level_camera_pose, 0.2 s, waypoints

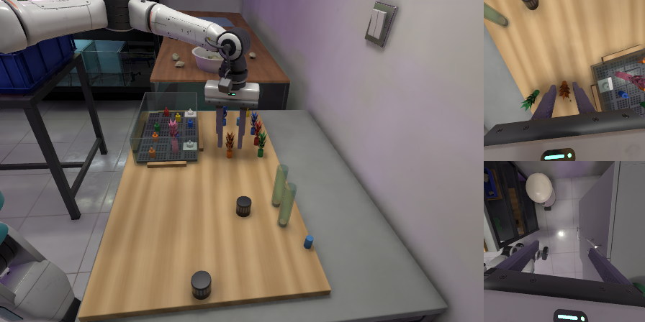R -98 253 -207, 0 100 0, -8 0 -100, 128. L -7 418 652, 0 100 0, -100 0 4, 42. Base. Camera 486, 4 59 80, 100 -6 0
R475563198500600500492500400128 L498605413500600500400500504042 B500500500

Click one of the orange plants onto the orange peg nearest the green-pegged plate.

R476563198 L498605413500600500400500503002
